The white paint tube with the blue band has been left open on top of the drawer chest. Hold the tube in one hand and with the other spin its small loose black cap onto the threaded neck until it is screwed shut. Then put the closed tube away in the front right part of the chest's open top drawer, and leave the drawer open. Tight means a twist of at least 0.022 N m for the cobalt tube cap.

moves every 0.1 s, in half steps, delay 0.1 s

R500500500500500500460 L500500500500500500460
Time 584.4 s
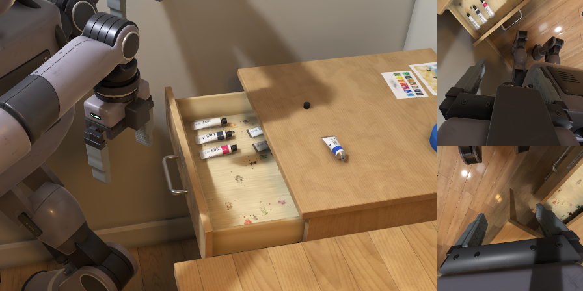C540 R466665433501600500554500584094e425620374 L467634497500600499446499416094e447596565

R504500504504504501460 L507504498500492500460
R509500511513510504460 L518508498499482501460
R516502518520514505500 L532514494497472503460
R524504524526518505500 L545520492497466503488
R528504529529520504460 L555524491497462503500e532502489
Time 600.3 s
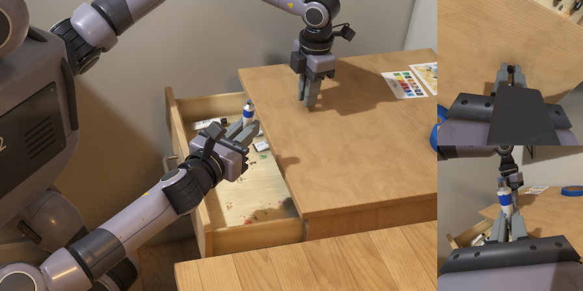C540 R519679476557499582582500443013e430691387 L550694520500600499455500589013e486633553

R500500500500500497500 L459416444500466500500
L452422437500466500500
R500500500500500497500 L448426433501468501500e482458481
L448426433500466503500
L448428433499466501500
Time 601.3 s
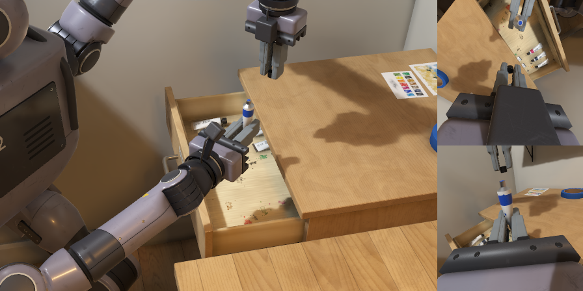C540 R519679476557498582582498443013e430692388 L525658485500600500413500549013e478612539

L461500439499470501500e512500478
L471502457500476500500e508498483
L485502478500486500500e504500490
hold
hold
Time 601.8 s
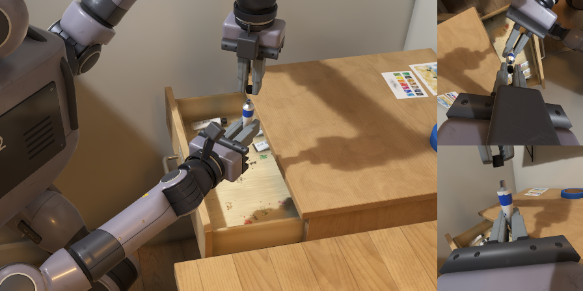C540 R519679476557498582582498443013e430692388 L517658473500600500405500530013e480612535

hold
L501506499
L500512497501500499500e507508501
L499516499e512514505
L500516500e512514505
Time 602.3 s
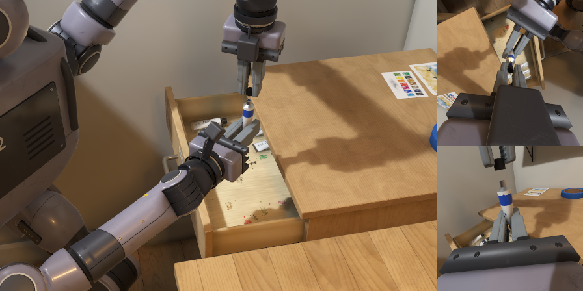C540 R519679476557498582582498443013e430692388 L517660473501600500405500530013e482613535

L501514501e509510505
L500512500
L500510500
L500508500501502499500
L500506500500522500500
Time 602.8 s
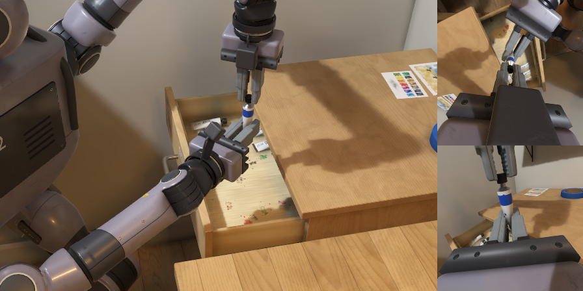C540 R519679476557498582582498443013e430692388 L517664473501600501405501531013e483615536

L500502500500546500500
L500500500500574500500
L500500500500594500500e516522504
L500500500501604501500
L500502500501606501500
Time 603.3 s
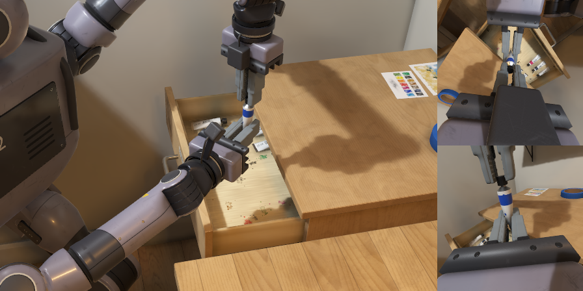C540 R519679476557498582582498443013e430692388 L517664473501600501439500579013e486619537

L500500500501608501500
L500500500500606503500
L500500500499606501500
L500500500500608500500
L500500500501608501500e513518501
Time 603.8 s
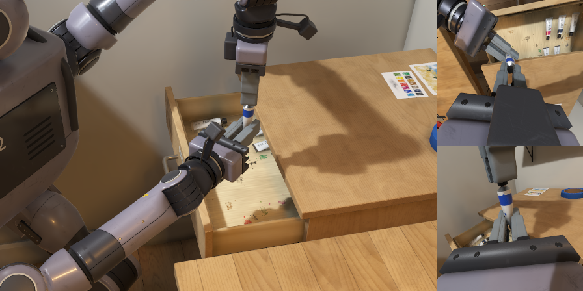C540 R519679476557498582582498443013e430692388 L517664473501600501541499591013e488622537

L500500500501606501500
L501500501501606501500
L501500501500608500500e511516502
L501500501500606500500
L501500501501606501500
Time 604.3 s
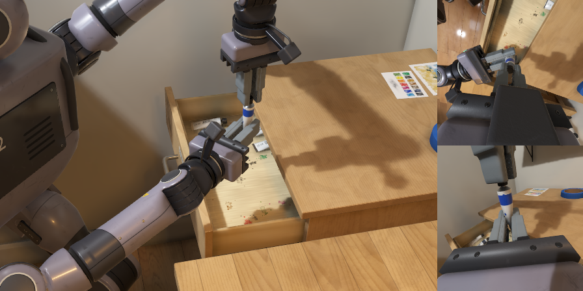C540 R519679476557498582582498443013e430692388 L517664473501600501597499525013e491626537

L500500500501606501500e497496497
L500500500501608501500
L500498500500608500500
L500500500501608501500e497496500
L500500500501606501500
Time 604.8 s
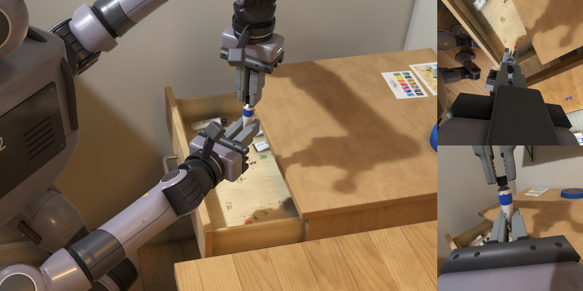C540 R519679476557498582582498443013e430692388 L517664473501600501574500433013e491626537

L500498500501606501500
L500500500501608501500e500500500
L500500500501608501500
L500498500501606501500e499498501
L500500500501604501500
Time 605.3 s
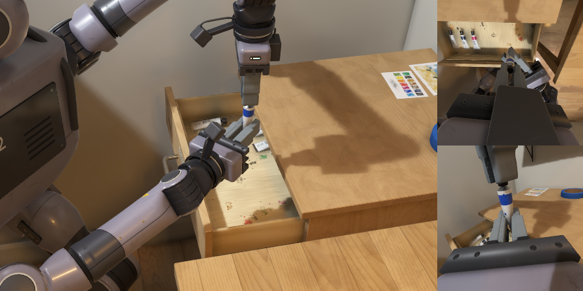C540 R519679476557498582582498443013e430692388 L517664473501600501476502403013e491626537

L500500500500592500500
L500500500500574500500
L501498501501544501500
hold
L500500500
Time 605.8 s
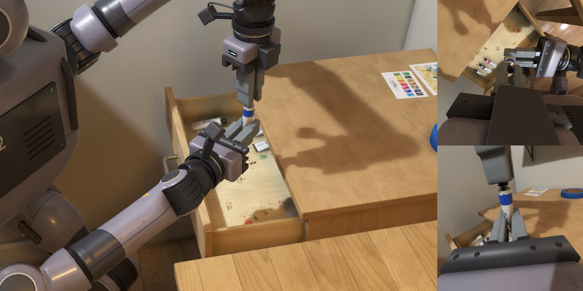C540 R519679476557498582582498443013e430692388 L517664473501600501429501430013e492627538

L500500500
L500500500500500500510
L500498500500500500507
hold
hold
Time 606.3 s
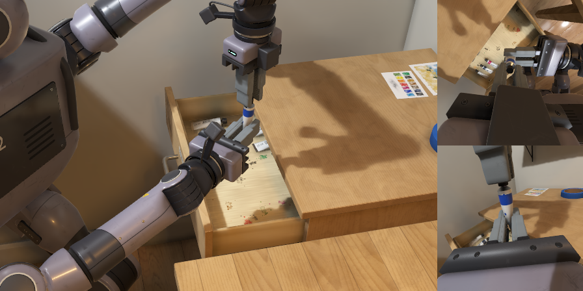C540 R519679476557498582582498443013e430692388 L517664473501600501429502430021e492627538

L500500500500494500500
L500500500499464499500
L500500500500432497500
L500500500501410499500
L500502500500400500500
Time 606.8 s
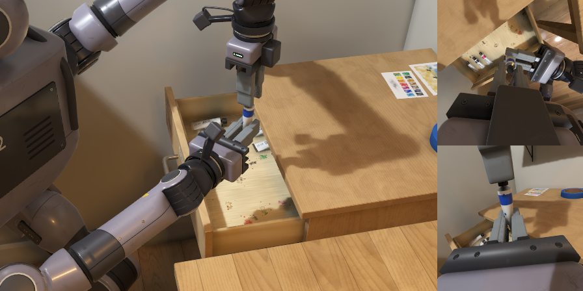C540 R519679476557498582582498443013e430692388 L517664473502600502474502404020e490625537

R500500500 L500500500499396499500e492488500
L500500500499396499500
L500500500499396499500
L500500500499396499500
L499500499499396499500e491486498
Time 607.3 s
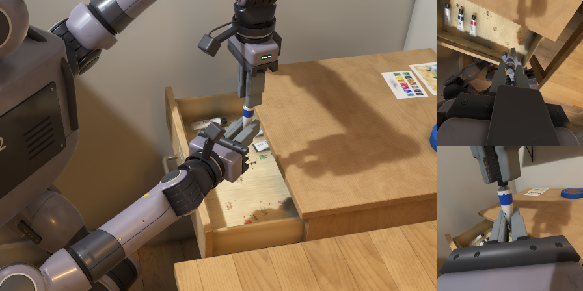C540 R519679476557498582582498443013e430692388 L517664473501600502556501417020e487620537

L499500499500394500500
L500500500500394500500
L500500500500396497500
L499500501500396497500e487484496
L500500500499396499500
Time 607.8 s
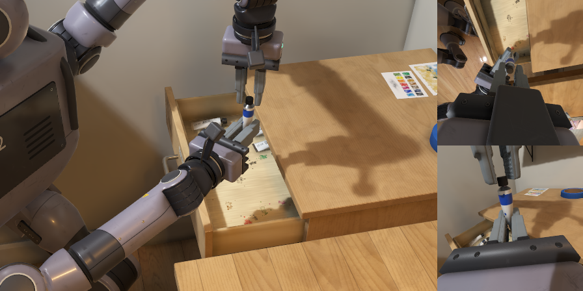C540 R519679476557498582582498443013e430692388 L517664473501600502600499509020e484616536

L501500501499396499500e493492499
L500500500499396499500e497496500
L500500500500396500500e500502500
L500500500500394500500e499500499
L500500500500396497500e500500500
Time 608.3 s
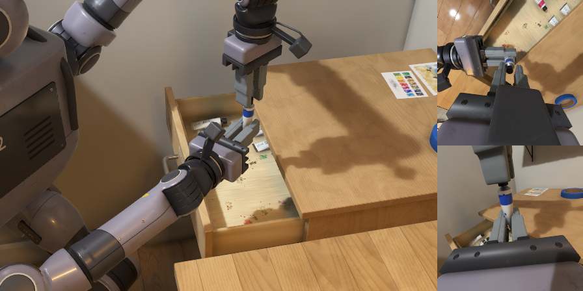C540 R519679476557498582582498443013e430692388 L517664473500600501549499587020e483615535

L500500500500396497500e499498501
L500500500499394499500e501500501
L500500500500396500500e500498500
L500500500500396500500e500500500
L500500500501396499500e499498499
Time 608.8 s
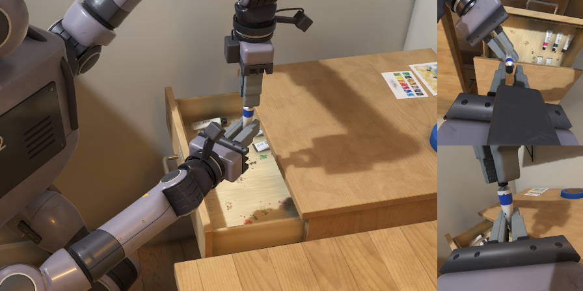C540 R519679476557498582582498443013e430692388 L517664473500600501466499594020e483614536

L500500500500402497500e497498500
L500500500499416499500e501502501
L500502500500448500500
hold
L499500499500498500500
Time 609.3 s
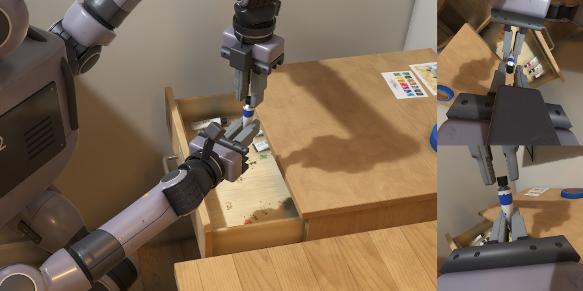C540 R519679476557498582582498443013e430692388 L517664473501600501418500558020e482614536

hold
L500500500500500500497
hold
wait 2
L500500500500500500497
hold
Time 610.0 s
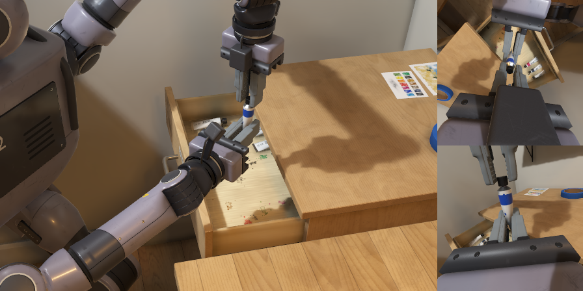C540 R519679476557498582582498443013e430692388 L517664473501600501418500558014e482614536

L500500500500500500497
hold
L500500500500500500497
hold
L500500500500520500500
L500500500500556500500
L500500500500584500500e516520506
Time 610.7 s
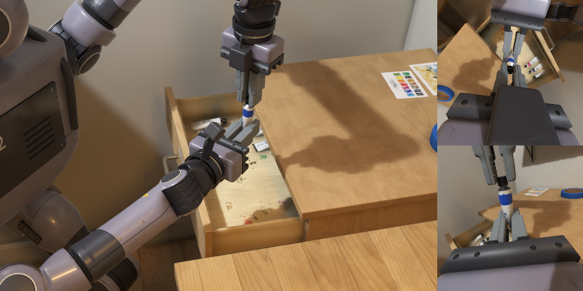C540 R519679476557498582582498443013e430692388 L517664473501600501431500572013e483615536

L500500500501598501500
L500500500500606503500
L500500500500608503500e516522504
L500500500500608500500
L500500500500606500500
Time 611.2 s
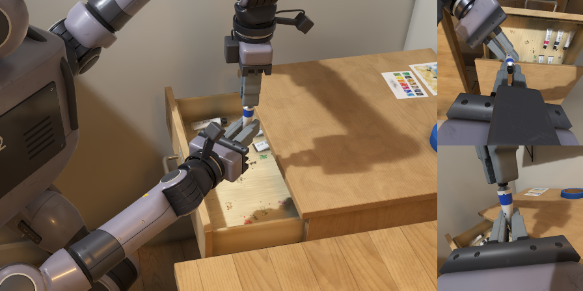C540 R519679476557498582582498443013e430692388 L517664473500600501518499598013e487620537

L500498500501608501500e513518501
L500500500501608501500
L501500501501606501500
L500498500501608501500e510516501
L500498500500608503500
